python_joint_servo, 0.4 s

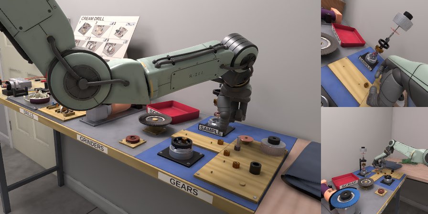R joints 35 25 79 24 -76 -42, 645 -283 52, -1 0 -100, 99 11 -1, 15, tips 22 32 129, 23 81 131, 8 52 90, -13 48 79. Torso joints 746. Base. Camera -44 -458 324, 83 48 -30, 51 -86 5
arm.servo_j([0.615, 0.439, 1.373, 0.420, -1.331, -0.727])
arm.gripper.move(0.015)
arm.move_thumb(0.022, 0.032, 0.129)
arm.move_index(0.023, 0.081, 0.131)
arm.move_middle(0.008, 0.052, 0.090)
arm.move_ring(-0.013, 0.048, 0.079)
torso.move(0.746)
base.move(0.000, 0.000, 0.000)

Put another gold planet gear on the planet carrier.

arm.servo_j([0.619, 0.453, 1.344, 0.435, -1.319, -0.758])
arm.gripper.move(0.016)
arm.move_index(0.022, 0.081, 0.131)
